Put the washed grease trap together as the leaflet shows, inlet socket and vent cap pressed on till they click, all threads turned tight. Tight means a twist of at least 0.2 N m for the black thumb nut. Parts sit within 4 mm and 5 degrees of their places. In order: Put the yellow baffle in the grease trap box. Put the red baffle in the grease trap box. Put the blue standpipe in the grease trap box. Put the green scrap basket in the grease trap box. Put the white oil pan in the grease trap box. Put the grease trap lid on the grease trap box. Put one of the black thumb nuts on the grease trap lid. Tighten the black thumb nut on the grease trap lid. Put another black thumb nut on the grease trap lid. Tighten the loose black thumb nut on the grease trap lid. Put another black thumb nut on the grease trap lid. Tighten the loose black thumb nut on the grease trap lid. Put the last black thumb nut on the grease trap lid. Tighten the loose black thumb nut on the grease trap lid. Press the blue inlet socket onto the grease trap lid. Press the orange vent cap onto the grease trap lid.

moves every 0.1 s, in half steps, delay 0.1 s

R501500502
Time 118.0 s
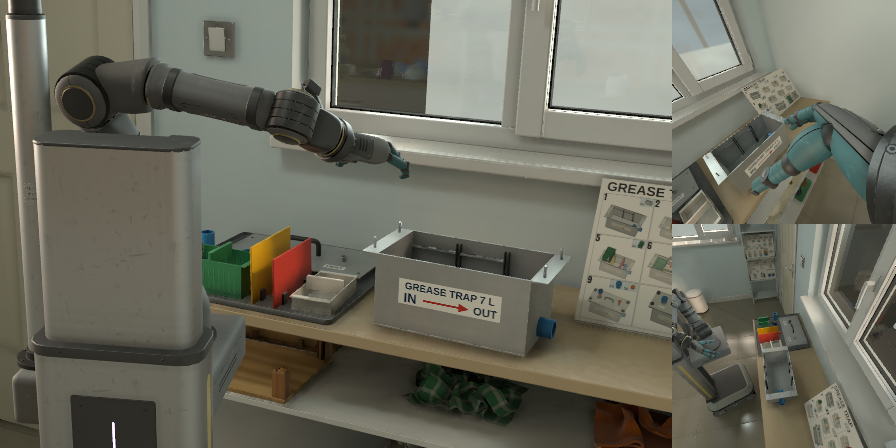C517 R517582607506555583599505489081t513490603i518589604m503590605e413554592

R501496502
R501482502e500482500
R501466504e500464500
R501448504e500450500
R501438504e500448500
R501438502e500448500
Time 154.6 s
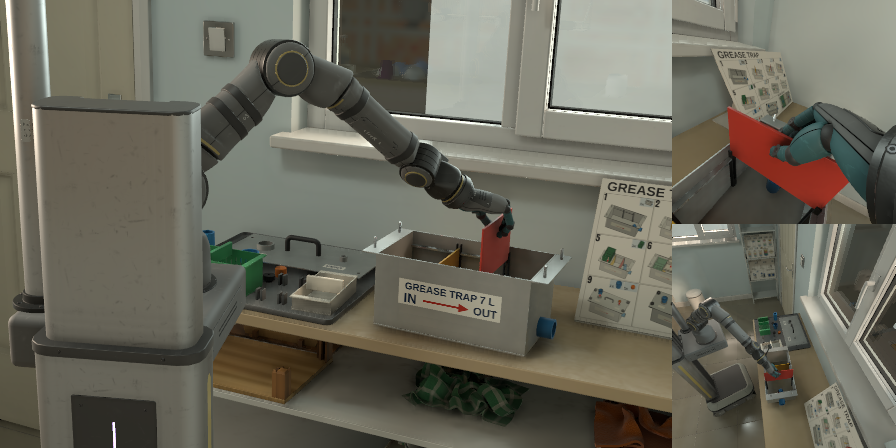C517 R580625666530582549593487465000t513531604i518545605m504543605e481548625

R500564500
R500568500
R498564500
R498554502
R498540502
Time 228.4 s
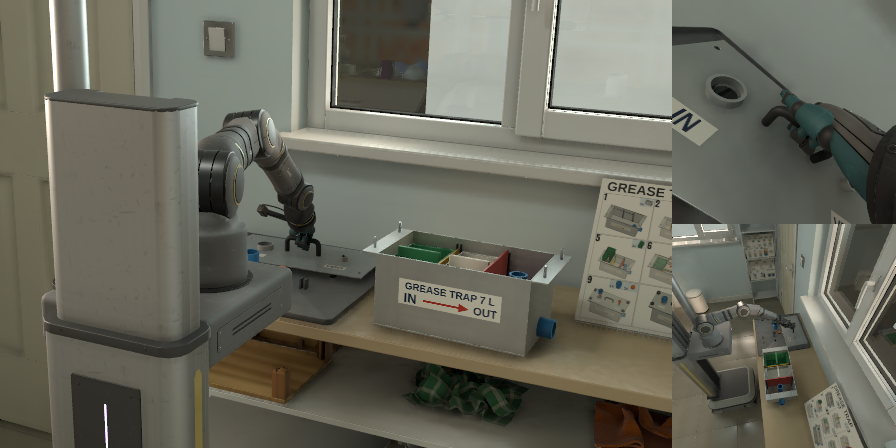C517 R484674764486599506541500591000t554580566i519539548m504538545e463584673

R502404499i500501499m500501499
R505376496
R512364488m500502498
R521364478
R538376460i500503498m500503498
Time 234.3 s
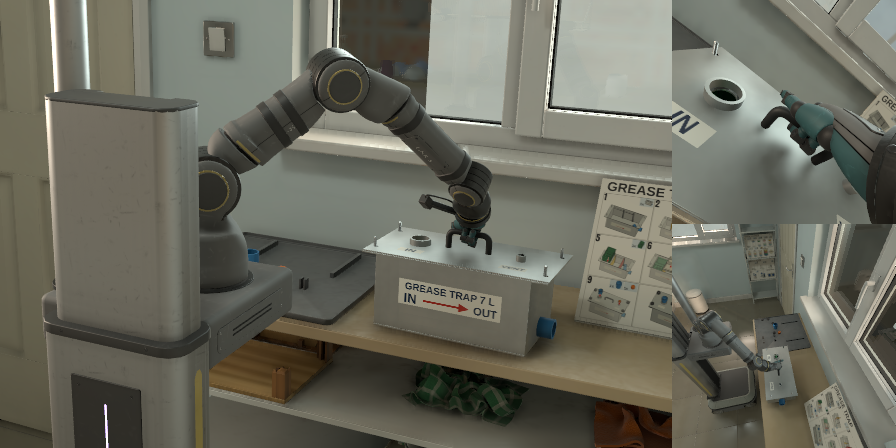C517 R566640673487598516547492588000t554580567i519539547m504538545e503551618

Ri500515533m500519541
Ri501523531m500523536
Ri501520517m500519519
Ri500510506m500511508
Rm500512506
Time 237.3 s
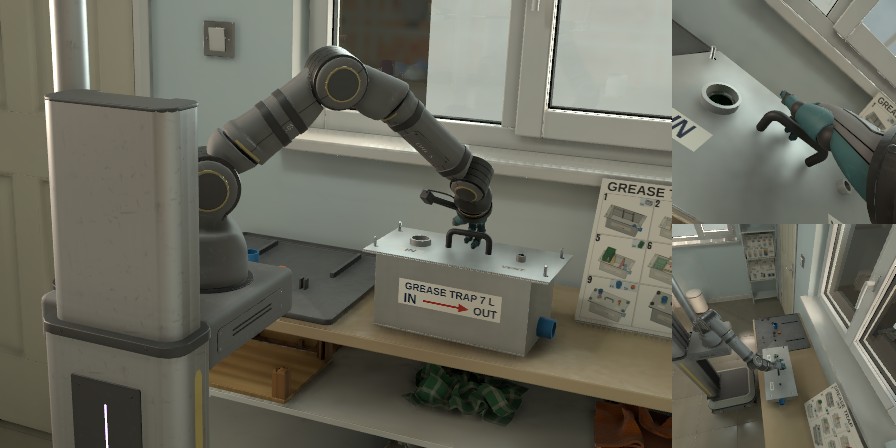C517 R566638673488598516547492588000t554580567i519559584m504560590e502550618

Rm500501499
R500494500
R500484500
R500468500
R500454500
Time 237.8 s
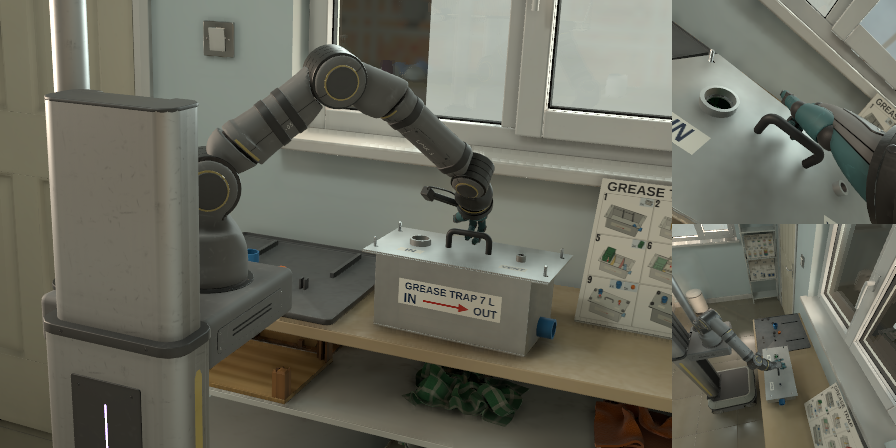C517 R566636673487598516547492588000t554580567i519559584m504561588e501549618

R501446502
R499446503
R501450502
R500466500
hold
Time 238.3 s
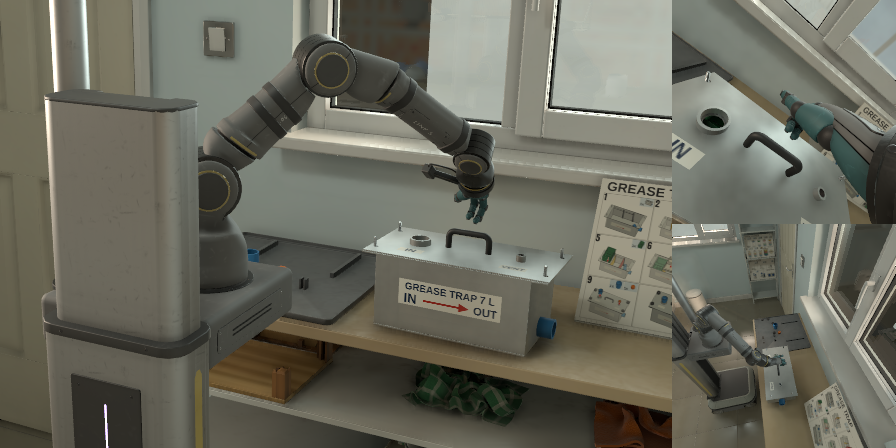C517 R566625673488598516547492588000t554580567i519559584m504561588e497545619

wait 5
R501500502
hold
hold
hold
hold
Rt506493505i500502506m500501502
Rt510470520i499510517m500507508
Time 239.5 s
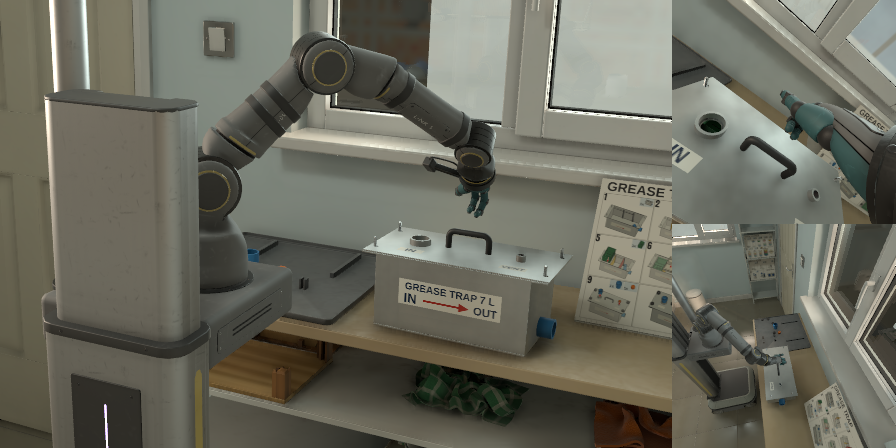C517 R567623673488598515547492588000t554580567i519559584m504561588e497544619

Rt497444533i499523520m500517514
Rt466426533i499525513m500525514
Rt454436519i499516504m500518508
Rt463463505i500507499m500510502
Rt482480497i500503499m500505500
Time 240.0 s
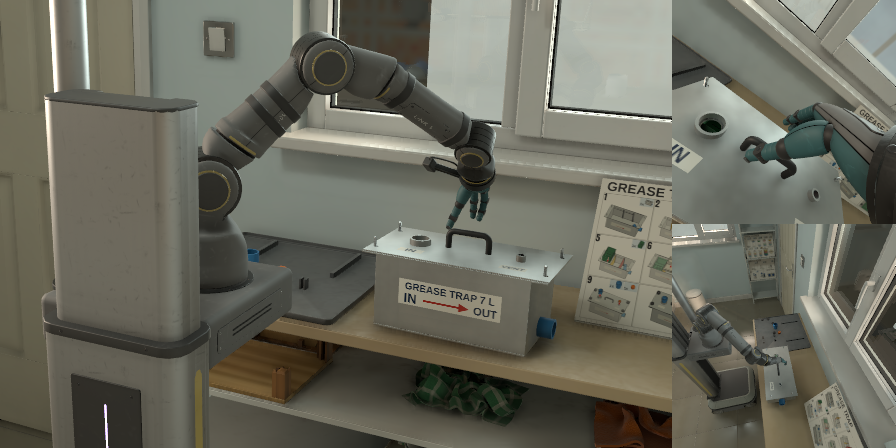C517 R567623673488598516547492588072t528502606i518587605m504585605e497544619

Rt490491497
Rt494495499
hold
hold
hold
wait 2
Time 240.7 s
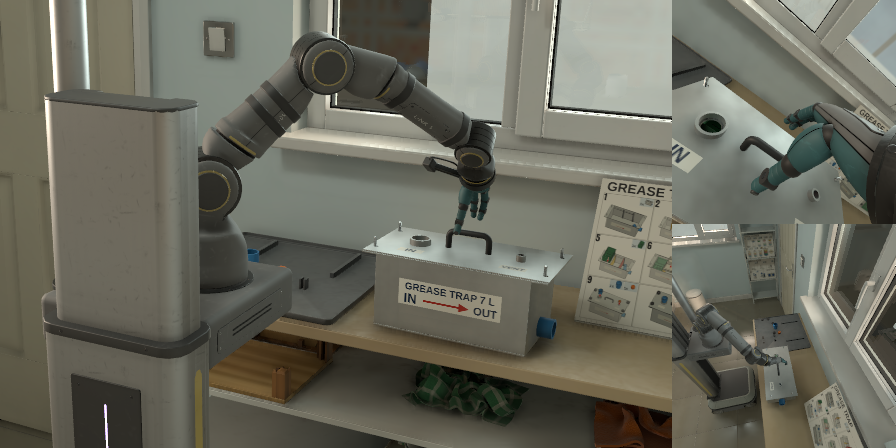C517 R567623673488598515547492588081t513489603i518589604m504589605e497544619

hold
R493482503501508497500t500508501i500494501m500495500
R487466505500514496500t500513501i500488501m500490500
R484458509500518494500t499515501i500486501m500487501
R484464509498516494500t499513500i500488500m500487500
R479474511498518494500t500512500i500488500m500488500
R471480514500522494500t500506500i500489500m500488500
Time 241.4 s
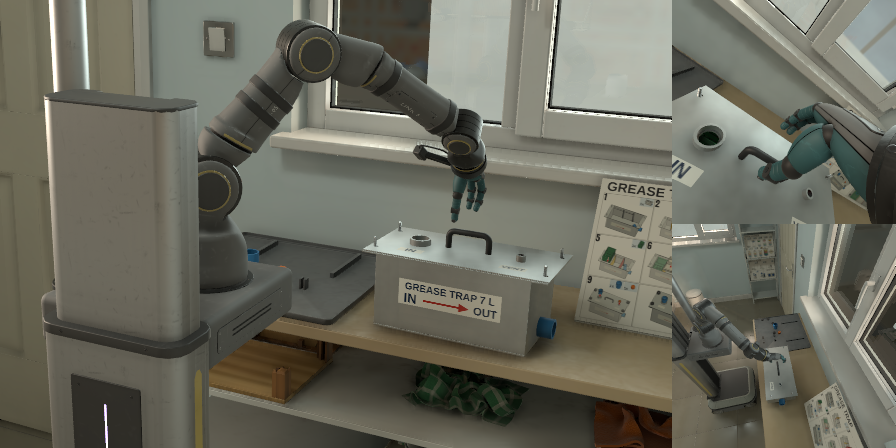C517 R564617674492598516555491583058t513505605i518574605m504576605e490539619

R458484524501530493500t500506500i500495500m500495500
R451486527503536492500t500504500i500496500m500495500
R451492527503536492500t500509499i500495499m500498499
R457496522501532493500t500501500i500498500m500498500
R472500521501524493500t500506499i500495499m500497500
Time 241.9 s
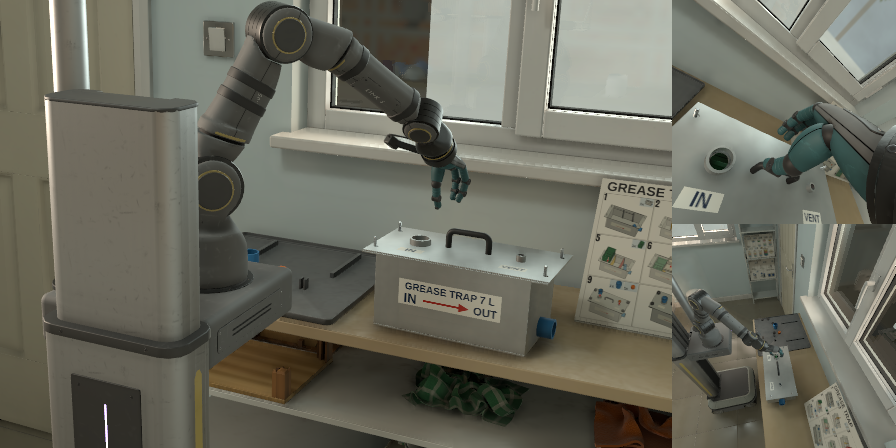C517 R556614679501598518572486568036t513515604i518563605m504565605e478532619

R483502520502518495500t500498500i500502500m500499500
R489506531504520494500
R491510545506526493500
R480516567511532489500
R470520582513534486500
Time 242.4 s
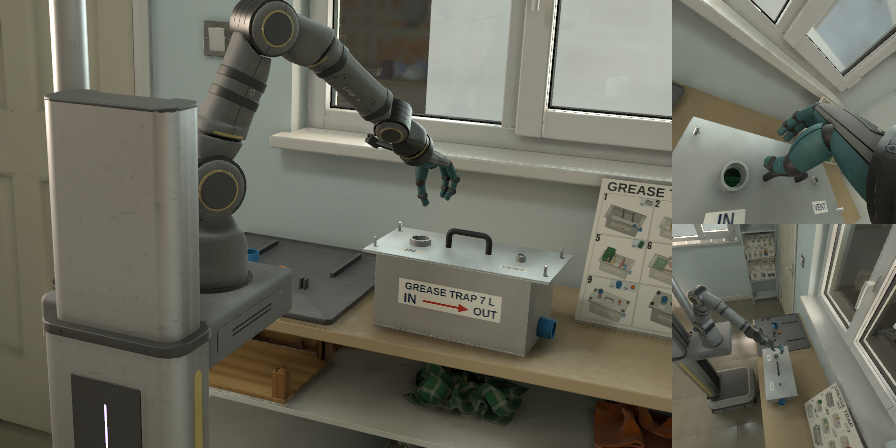C517 R552614685510598519582481554035t513516604i518563605m504563605e473531622

R454526593514518481500
R446528599511496476500
R444526593508476473500
R448522583506466474500
R451518568503460477500
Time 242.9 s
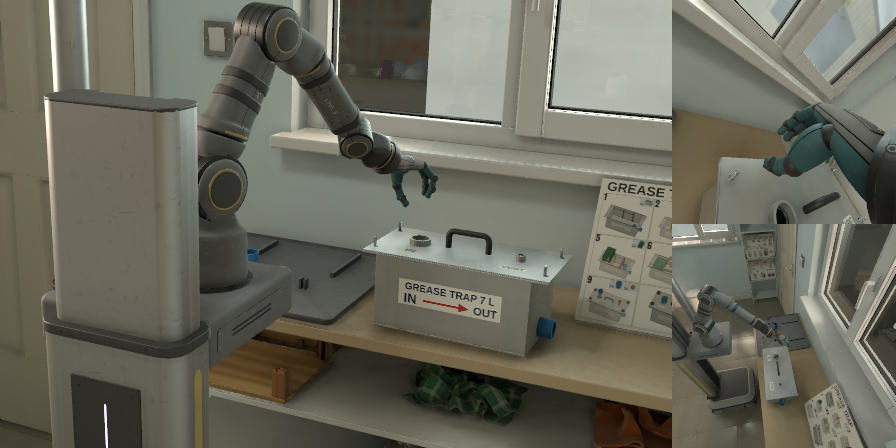C517 R543620705526593526582464545036t513515604i518564605m504563605e475534631

R453518559500458478500
R454518550498456479500
R454518545496456480500
R455518538495456483500
R452516535493456483500
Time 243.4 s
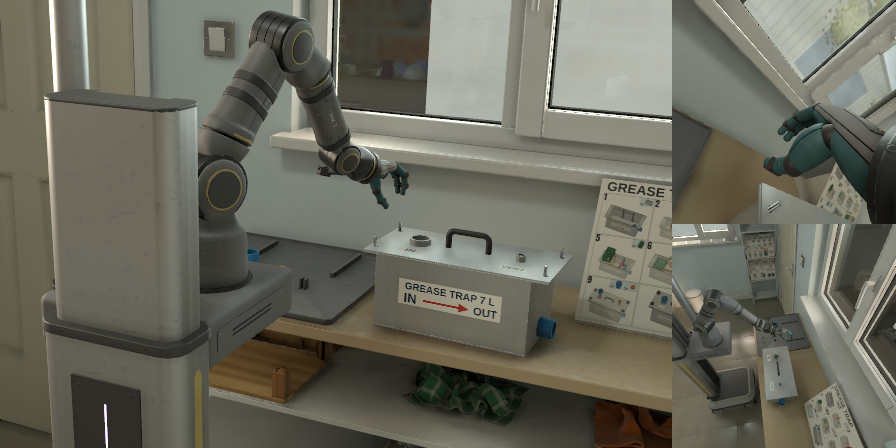C517 R533624719532588535557453567036t513515604i518564605m504563605e480538634

R451516527494456485500
R449516524492456486500
R448516520490456487500
R444516517490456487500
R443516515492456486500
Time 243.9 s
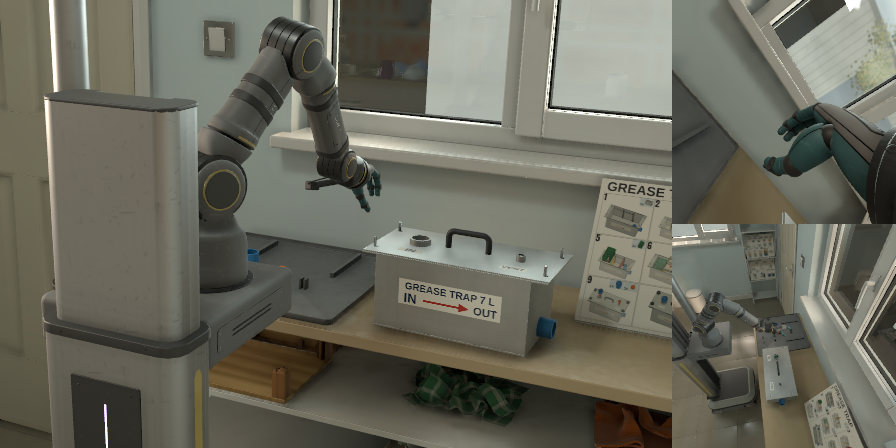C517 R521627726529587540525452584036t513515604i518564605m504563605e484541635

R441516514492456486500
R440516512491456484500
R438516509491456484500
R434516504490456487500
R431516501489456489500
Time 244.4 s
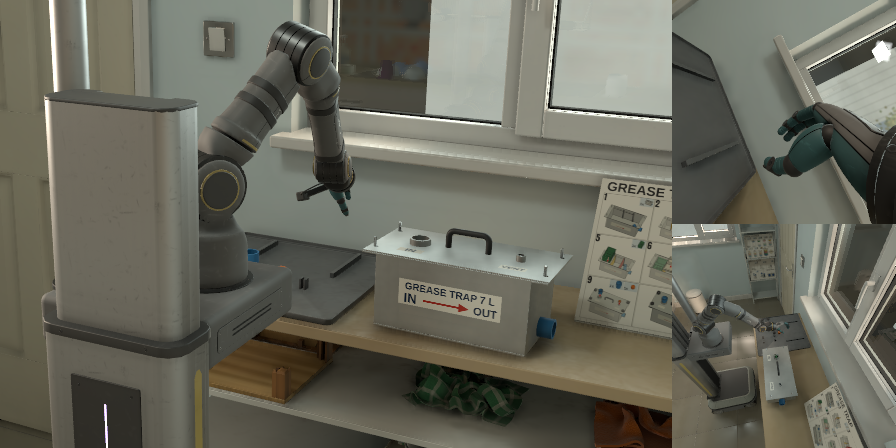C517 R508631729526586543489458590036t513515604i518564605m504563605e487543634

R426516499487456490500
R422516496485456491500
R416518492484456494500
R414520486482456494500
R408520487480458498500
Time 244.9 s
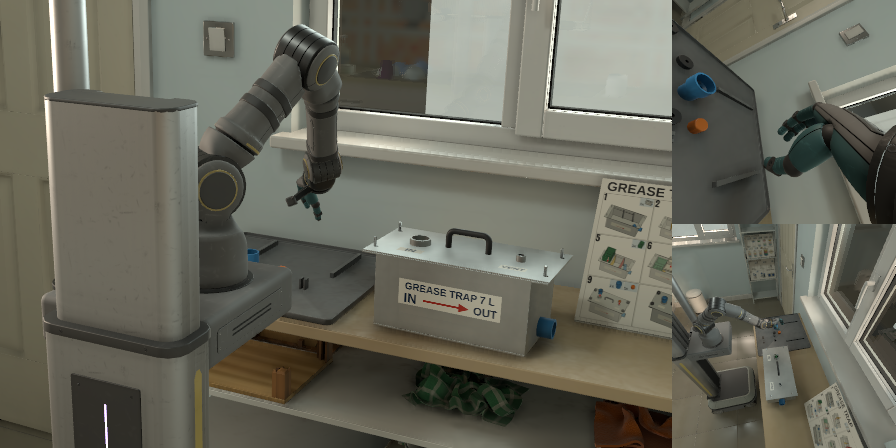C517 R491635729518589542456469585036t513515604i518564605m504563605e491544633

R404522488478462499500
R400524501476476506500
R401526513477494512500
R412526528477514516500
R425524534479528517500e482522549
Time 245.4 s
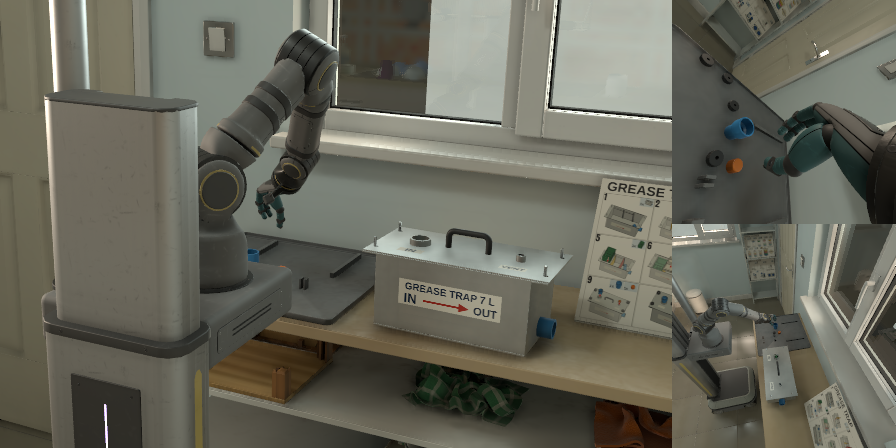C517 R469640728508595530438481576036t513515604i518564605m504563605e489546638

R440522532480534515500e456508549
R448520526484534513500e427492548
R451518527485536511500
R450518532486540508500
R449526532485542506500
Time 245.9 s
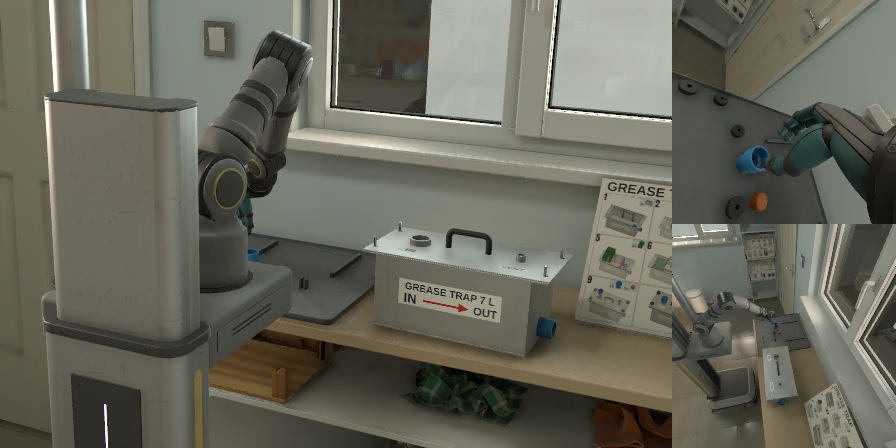C517 R455646734501599514460487591036t513515604i518564605m504563605e477547650

R447532533484542504500
R452538531486538502500
R461542525487532501500
R473536518491524499500
hold
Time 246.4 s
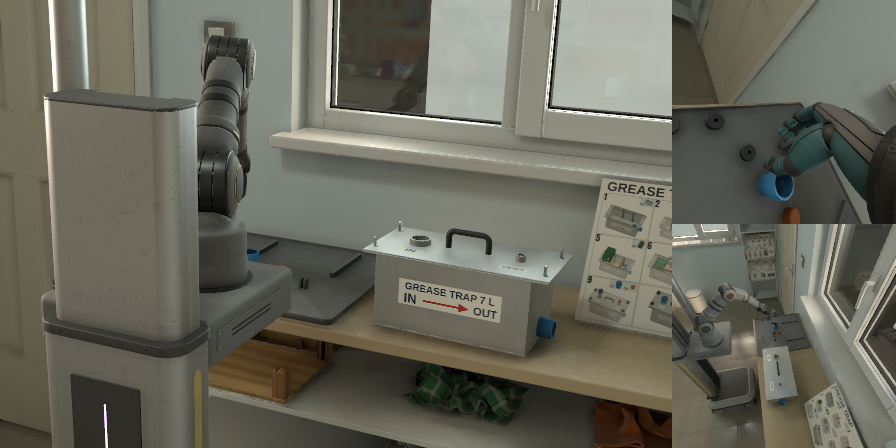C517 R443654741500600502489498599036t513515604i518564605m504563605e454551660

R497508503
hold
hold
hold
hold
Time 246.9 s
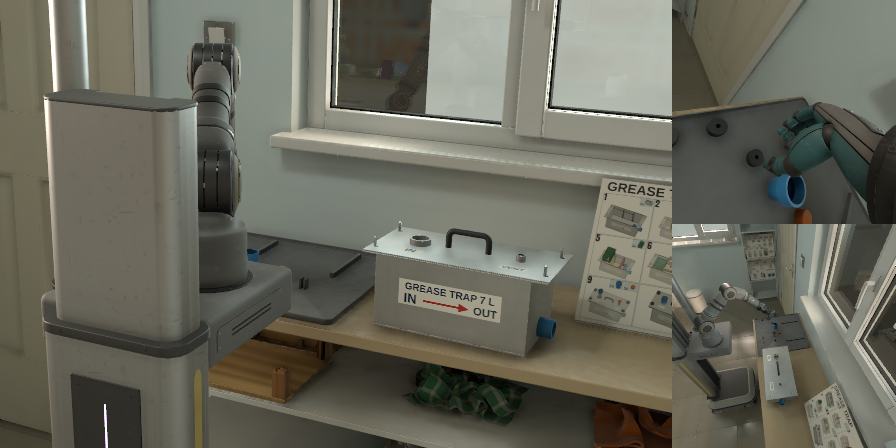C517 R441657742500600500495500600036t513515604i518564605m504563605e449553662

hold
R504498498
hold
R504498498
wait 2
R504518498
R505538496500502500500
R505558496
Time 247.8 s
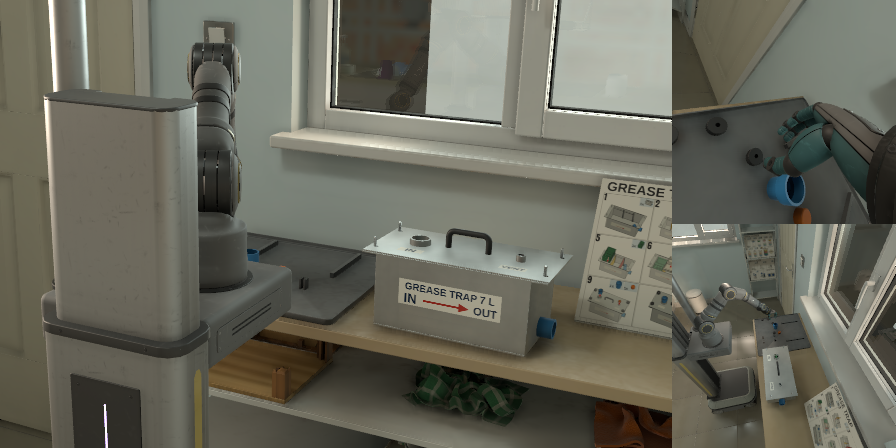C517 R442657742500600500495500600036t513515604i518564605m504563605e449553662

R503564497
R502556499
R502542499
R502524499
hold
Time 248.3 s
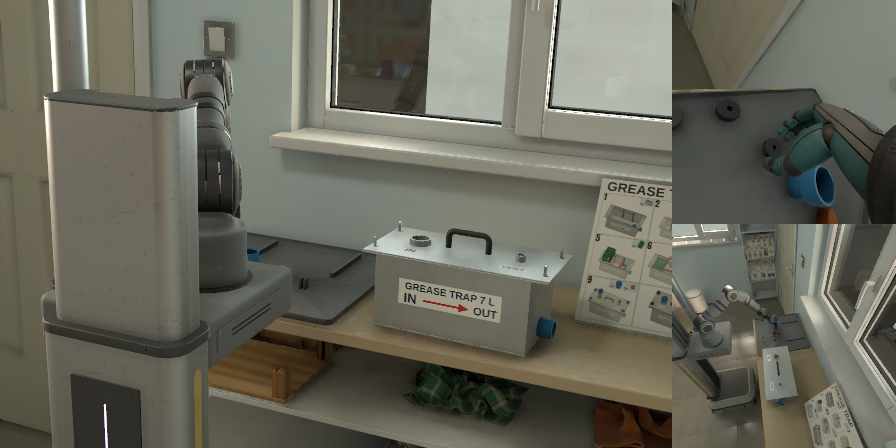C517 R442669741500600500496500600036t513515604i518564605m504563605e445561666

hold
Rt500502500i500498500m500498500
Rt500505500i500496500m500496500
hold
Ri500496500m499496500
Rt500503500i500496500m499496500
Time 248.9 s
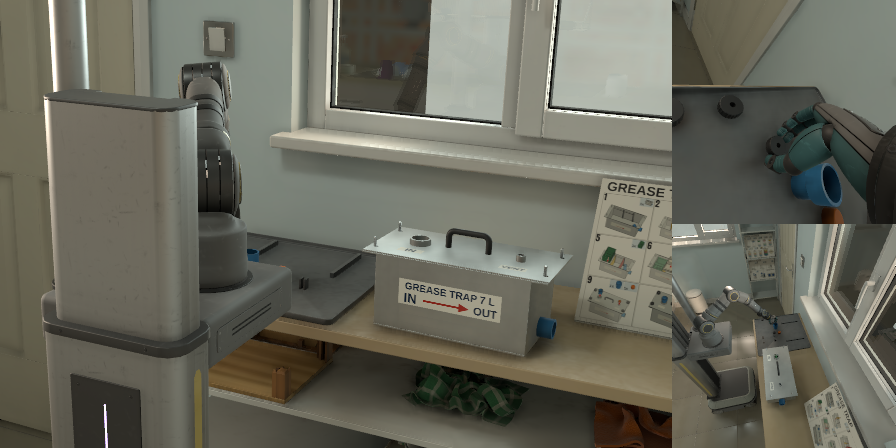C517 R442671741500600500496500600029t513519604i518561605m504560605e444562667

Rt500503500m500496500
Rt500503500i500496500m500496500
Rt500499500i500501500m500496500
Rm500496500
Rm500498500
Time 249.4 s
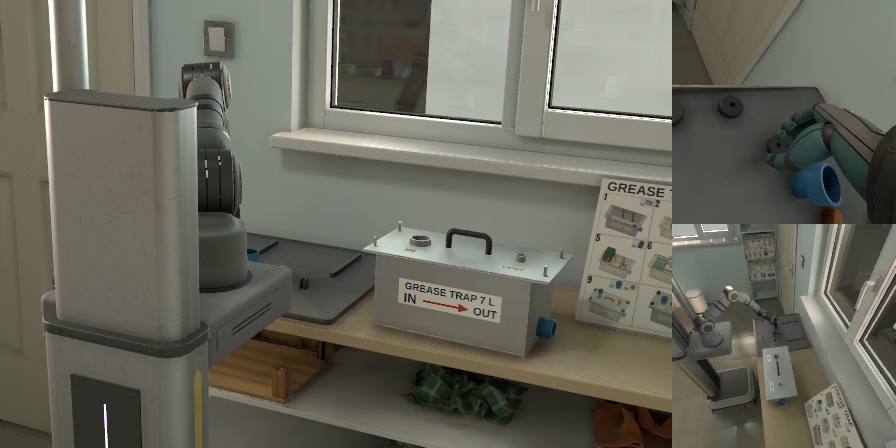C517 R442671741500600500496500600023t513521604i518557605m503555605e444562667

Rt501507499i500496500m500500499
Rt501512498i500493499m500499500
Rt500509498i500494499m500499499
Rt500508498m500497499
Rt500509498i499493498
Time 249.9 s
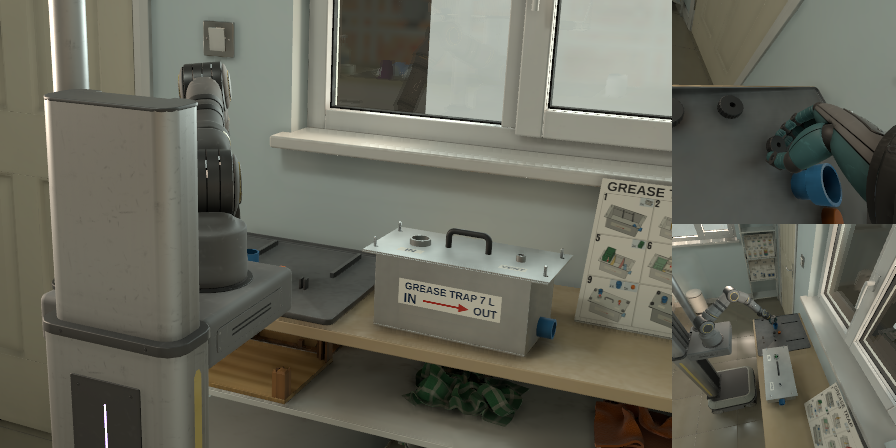C517 R442671741500600500496500600021t513522604i518557605m503554605e444562667

Rt501511498i499492498m501496499
hold
Rt501512497
R502496499
R502476499
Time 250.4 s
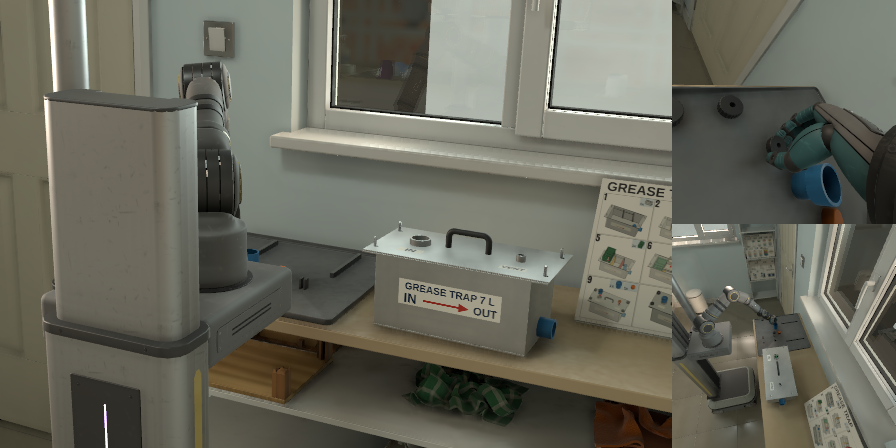C517 R442671741500600500496500600020t513522604i517556605m504554605e444562667

R504450498
R511420495501496502500
R523404488499492503500
R545400477498482501500i500491498m500495498
R565408468498474501500t501514496i500490497m500494498
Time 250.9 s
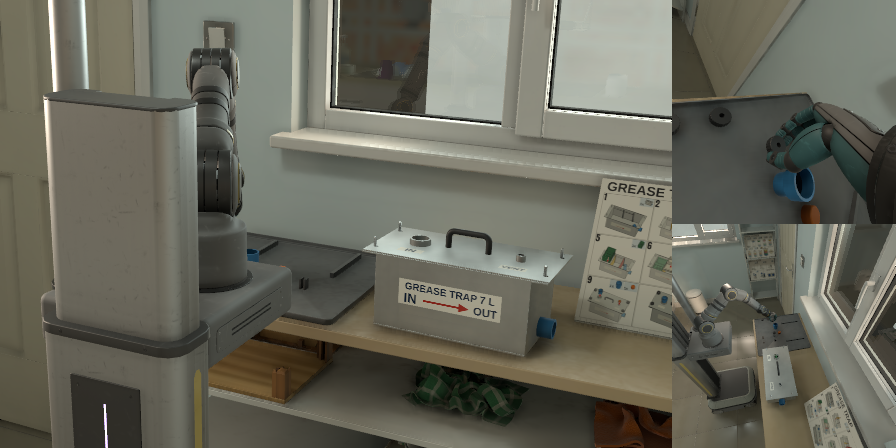C517 R444659741500600500494500600020t513523604i517556605m504554605e450554662

R589430458500474500500t501516496i500489497
R604454452500480500500t501517495
R609482445500484500500
R613502444498484501500
R613514444499486503500
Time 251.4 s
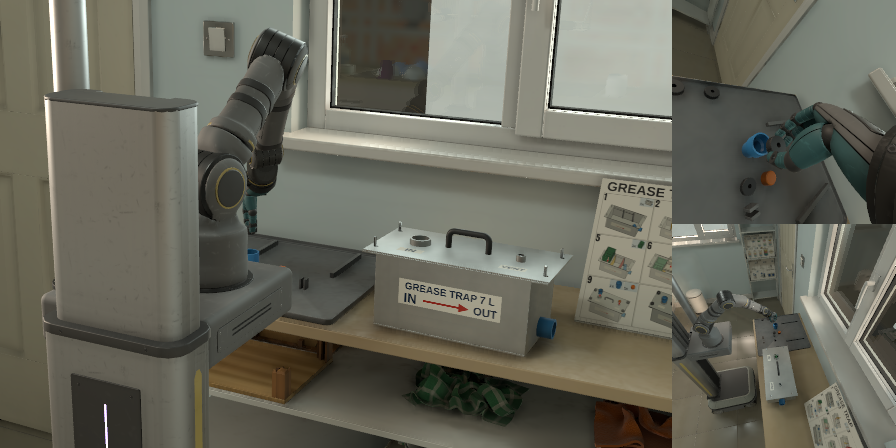C517 R462645731501600500478500598019t512523604i519556605m504554605e480547648

R614518446
R607518446501506502500
R600518449500520500500t502511497i499493498m500495498
R584516458500526500500
R568514467500522500500
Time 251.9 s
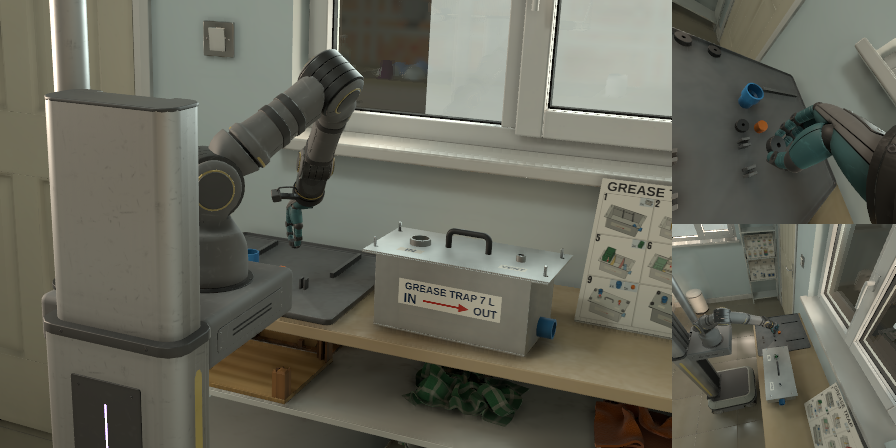C517 R486649719500600500477500597019t512523604i519556605m503554605e500554632

R542508480500514500500m500496498
R520504490
hold
hold
hold
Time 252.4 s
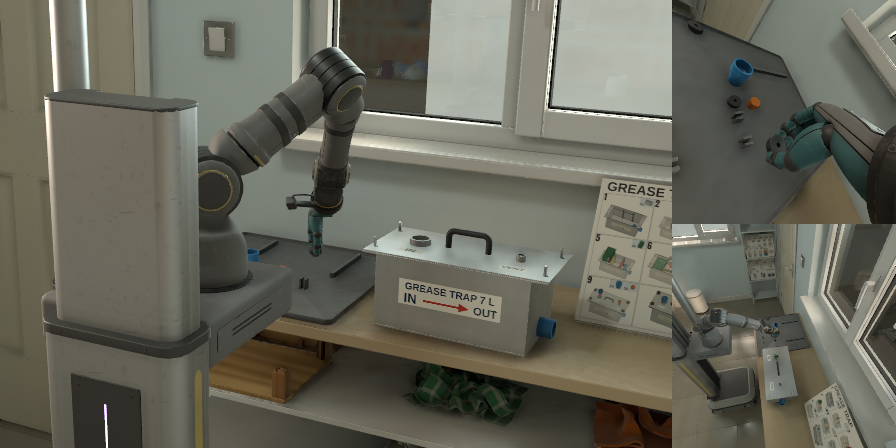C517 R495651714500600500487500599020t513522604i518556605m503553605e501553629

hold
hold
R498500501
hold
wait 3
B493507499
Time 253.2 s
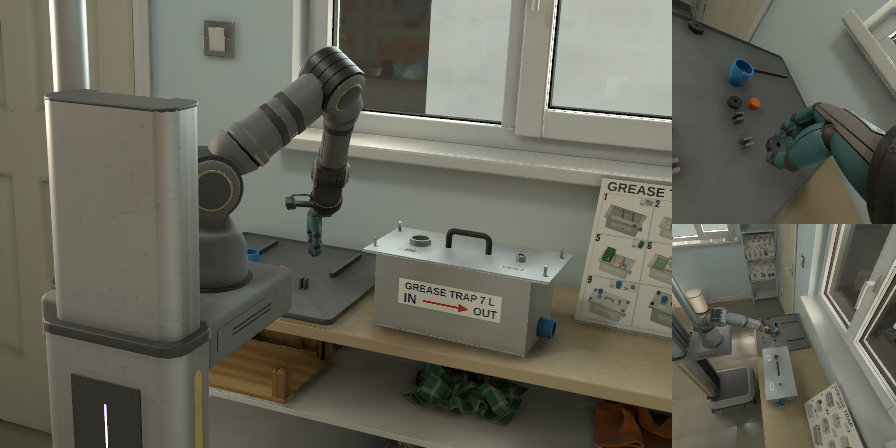C517 R495651714500600500487500599020t513522604i518556605m503553605e501552629

B483519499
B472530499
B467535499
B468534498
B474528499
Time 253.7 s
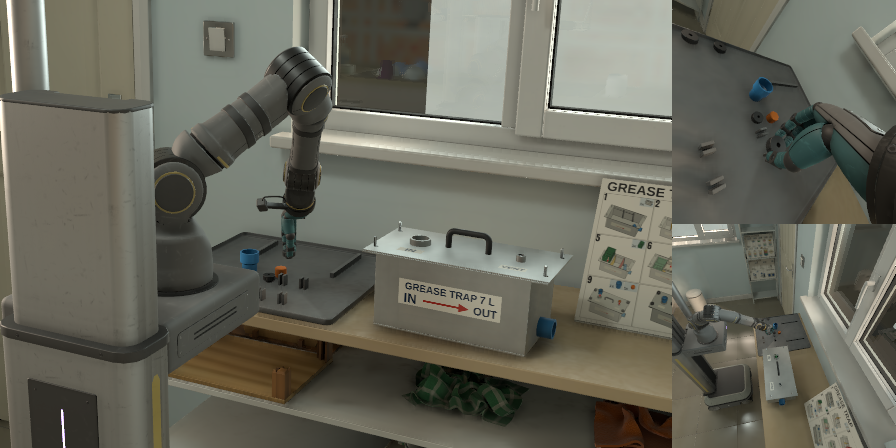C517 R479651708500600500487500599020t513522604i518556605m503553605e487553624

B485516499
hold
hold
hold
hold
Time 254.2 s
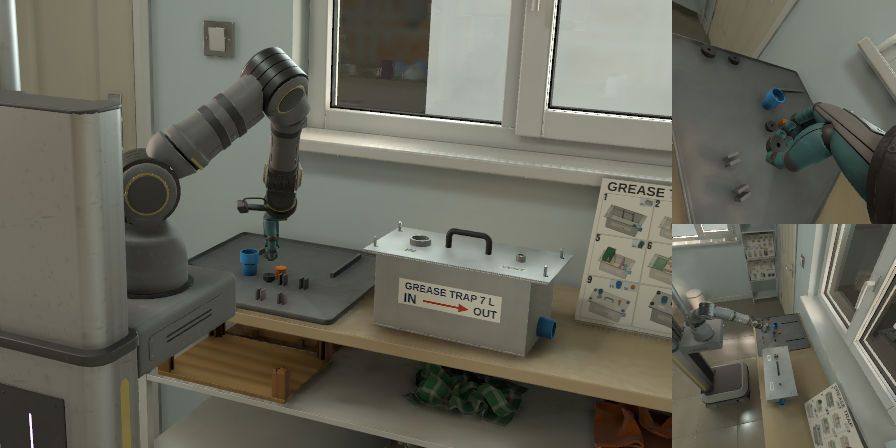C517 R472651706500600500487500599020t513522604i518556605m503553605e478553621

Rt500512497i499492498m501497499
hold
hold
R511480495500506500500
R523460488500512500500
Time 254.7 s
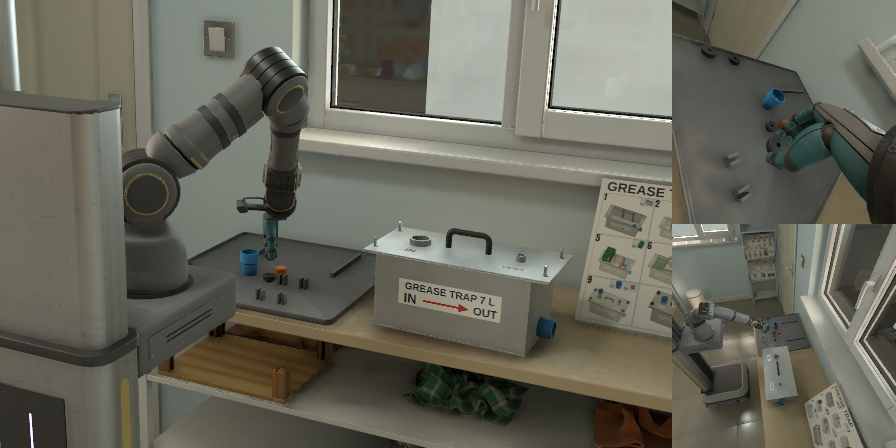C517 R472651705500600500488500599020t513523604i518556605m504554605e478552621

R548442475500520500500
R570440466500524500500
R590444455
R601448450500502500500m500496499
R606452448500490500500
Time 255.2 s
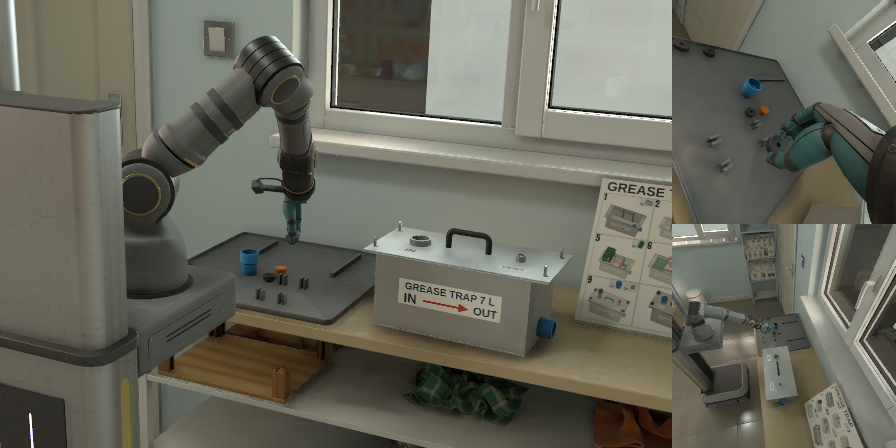C517 R485639699500600500501500600020t513523604i518556605m504554605e476547611

R608456447500486500500t501514496i499490497m500495498
R606458448498486501500t501516495i499489497m500494498
R606460448498486501500t501517495
R604462449500482500500
R599464451500480500500
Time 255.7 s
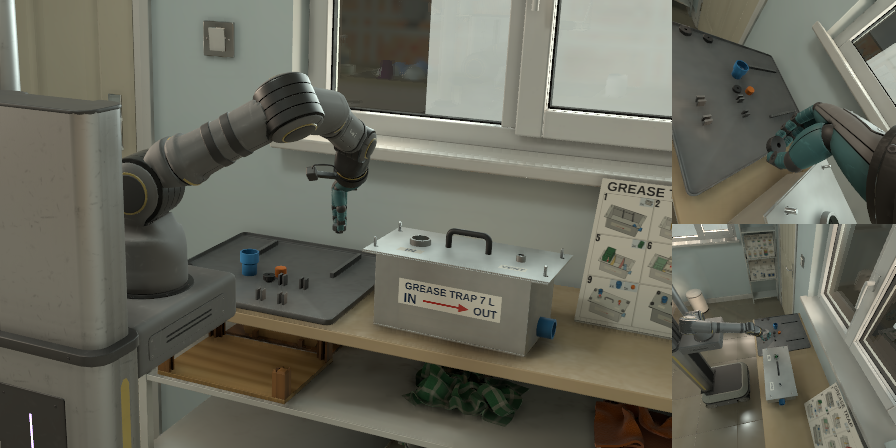C517 R509629686500600500490500600019t513523604i517556605m503554605e485558593

R585468459500482500500
R565474468500486500500
R538486482
R518494492
Rt501511497i500492498m501496499
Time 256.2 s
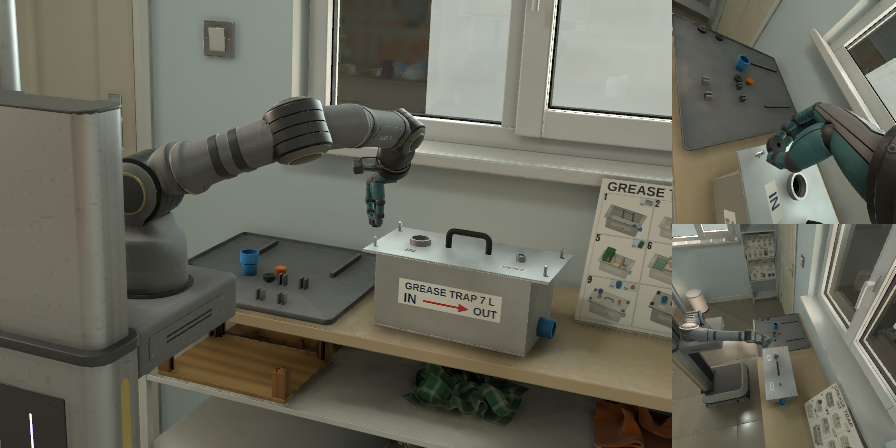C517 R524624678500600501479499598019t512523604i517556605m503554605e488566589

hold
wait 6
R498498501
hold
hold
hold
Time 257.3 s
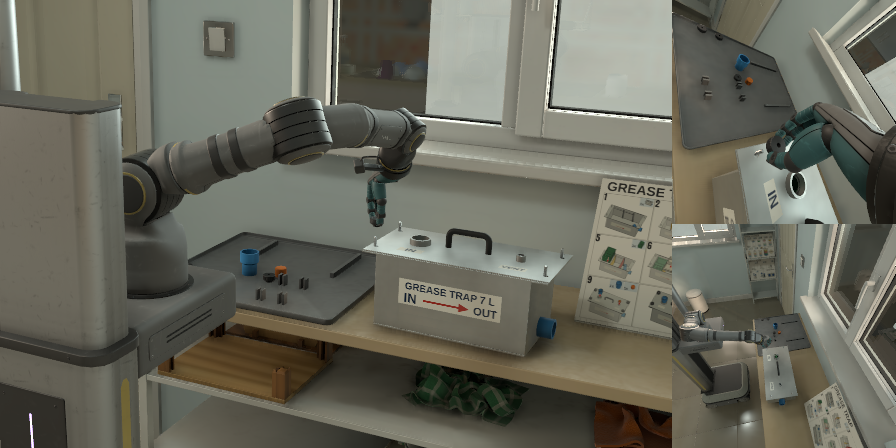C517 R524623678500600500480500598020t512523604i518556605m504554606e488566589

R500512500e504510498
R500524500e506516498
R499528498e507518497
R500524500
R500518500
R498514501
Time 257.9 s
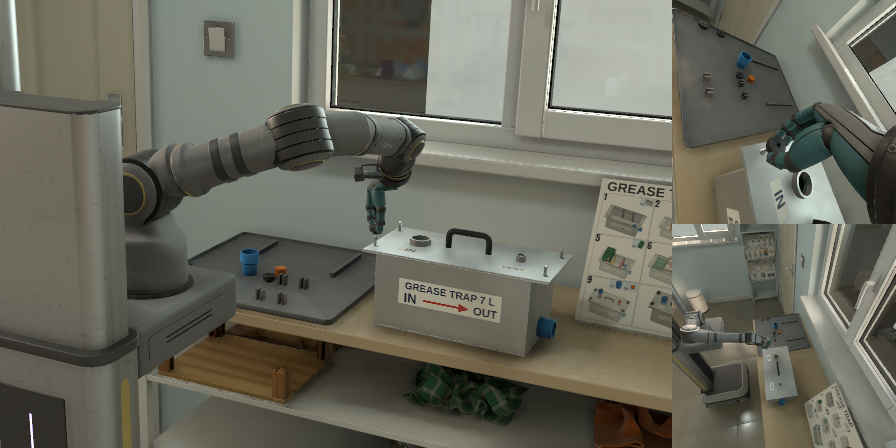C517 R524628678500600500480500598020t512523604i518556605m504554606e489569589

R500510500
R500506500
hold
hold
Rt502511497m500495498
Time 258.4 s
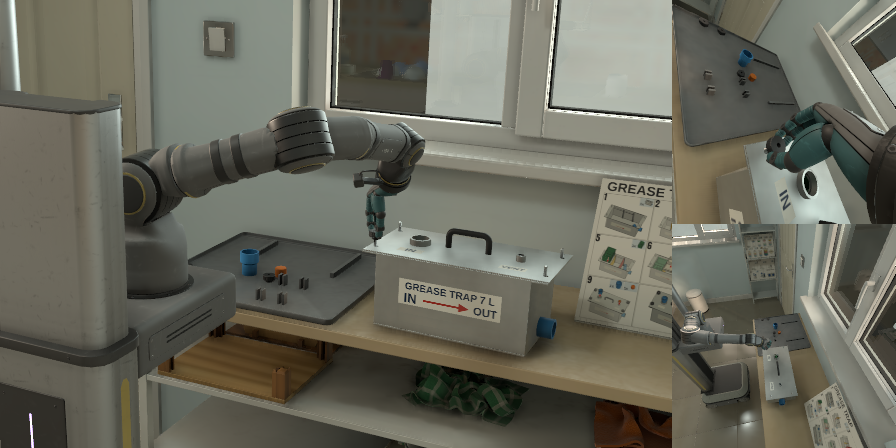C517 R524630678500600500480500598020t512523604i518556605m504554606e490570589

hold
hold
R501504502
R499510503
R499514503498500501500
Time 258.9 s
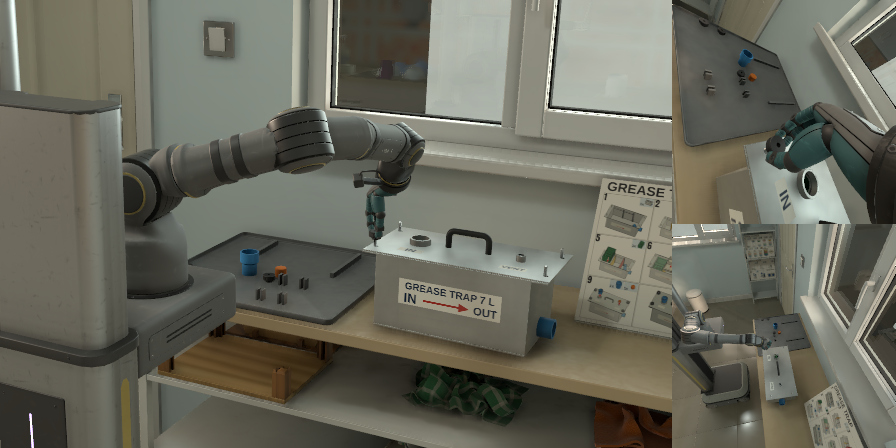C517 R524630678500600500480500598020t513522604i518556605m504554605e490570589

R499514503
hold
R501506502
hold
hold
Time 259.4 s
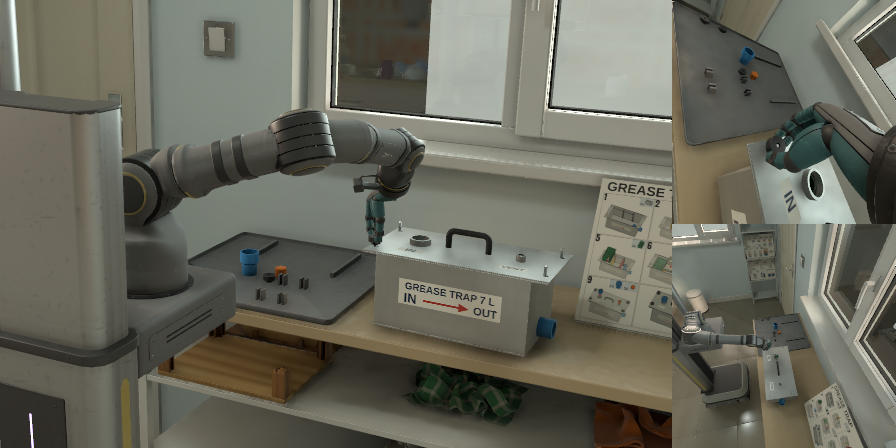C517 R524633678500600500480500598020t513522604i518556605m504553605e490571589

hold
R500500500499538498500t500509498i500495499m500497499
R500500500499576498500t500503500i500498500m500499500
R498500501499604498500t500501500i499500500m500501500
R498502501500610500500t500501500i499500500m500499500
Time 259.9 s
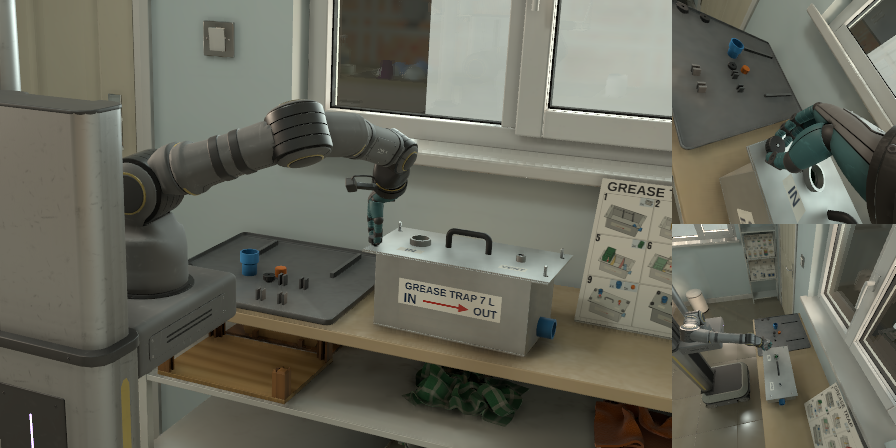C517 R524633678500600499499501600021t513521605i518556605m504553605e488564589

R498504501500606500500m500499500
R500500500502600499500i500499500
R500494500501594497500e388428631
R502490499501588497500t501502500
R503490501499586498500m500497498
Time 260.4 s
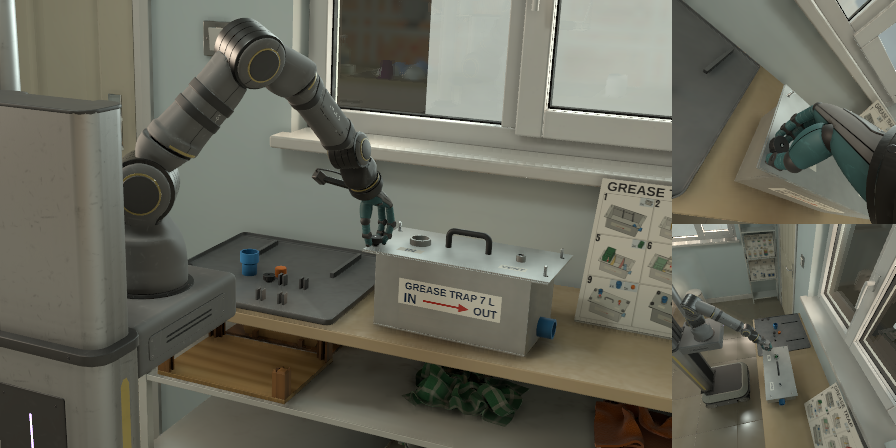C517 R524634678499600499571501571023t513521605i518557606m504555606e467539611

R503492501499594498500t502502499i500498499m500496498
R501494502498602496500
R501496502498610496500t502503499m500496499
R501498502497608497500e496532561
R500500500497578499500t500506499i500497499m500498499
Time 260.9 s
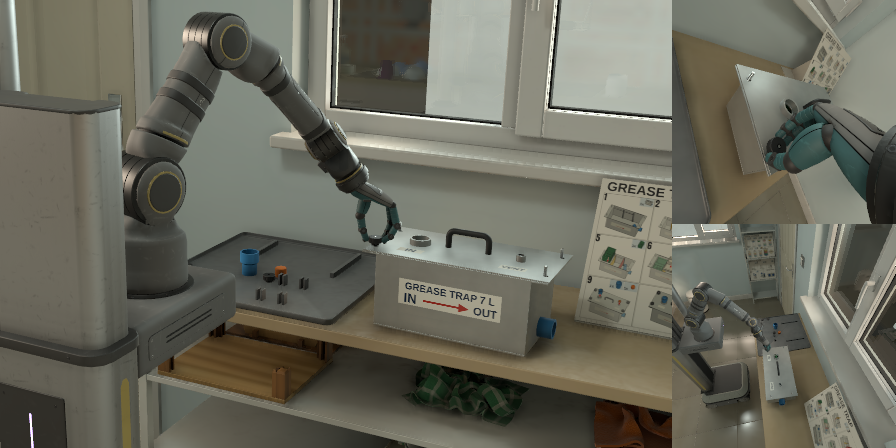C517 R524633678499600501600501505022t514520604i518556605m503554605e454538629

R498500501497542499500t500512498i500494499m500497499
Rt501518495i499491497m500495498
Rt502516496
Rt502512497i499493498
Rt501507499i500496500m501497499
